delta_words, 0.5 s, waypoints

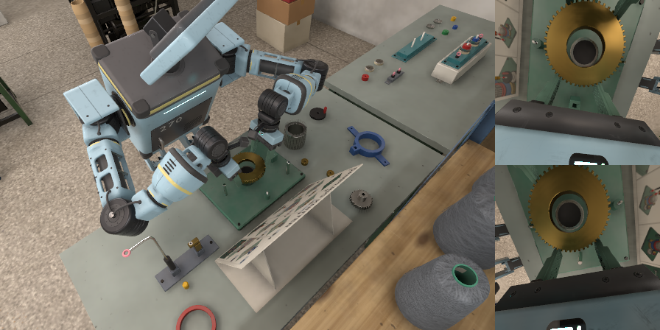R -87 795 583, 18 97 16, 65 1 -76, 62. L 11 794 666, -19 97 -16, -64 0 77, 62. Base. Camera 1750, -3 78 62, 100 4 0

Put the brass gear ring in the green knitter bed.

R right 5 down 10 away 12 tipaway 1 cw 1 tipright 2 close 2 L left 10 down 11 near 1 tipnear 1 cw 1 tipleft 2 close 2 B500500500
